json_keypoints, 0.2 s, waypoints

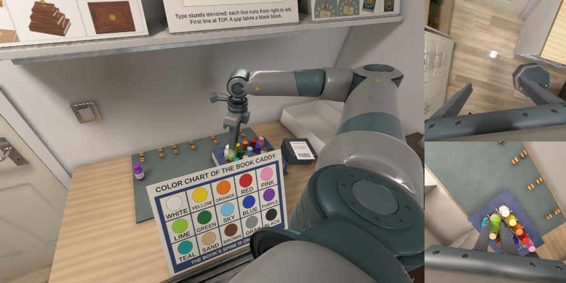R 450 -518 170, 0 0 -100, 34 -94 0, 23. L 436 545 332, 0 0 -100, 0 -100 0, 128. Base. Head -45 42. Camera 113 -59 691, 52 -53 -67, -71 -71 0
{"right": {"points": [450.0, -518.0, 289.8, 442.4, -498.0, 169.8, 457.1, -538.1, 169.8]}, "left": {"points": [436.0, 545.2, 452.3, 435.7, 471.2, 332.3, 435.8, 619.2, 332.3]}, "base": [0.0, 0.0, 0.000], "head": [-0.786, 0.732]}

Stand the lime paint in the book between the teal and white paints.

{"right": {"points": [450.3, -517.4, 278.0, 446.6, -508.0, 158.0, 453.5, -526.8, 158.0]}, "left": {"points": [435.8, 545.3, 452.3, 435.5, 471.2, 332.4, 435.6, 619.2, 332.3]}}
